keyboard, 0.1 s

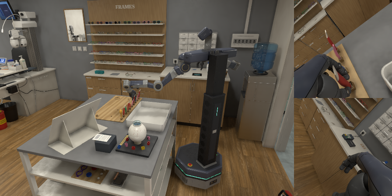R 618 557 2295, -5 99 15, -34 -15 93, 54, tips 15 12 125, 24 81 125, 6 81 126, -10 41 66, -21 39 60. L -148 784 1877, 5 100 -1, -28 0 -96, 16, tips 15 -29 125, 24 -57 126, 6 -61 125, -10 -40 66, -21 -39 60. Base. Camera 1688, -1 38 93, 100 2 0

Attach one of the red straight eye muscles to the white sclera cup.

L> x3 thumb 0 -2 0 middle 0 -2 0
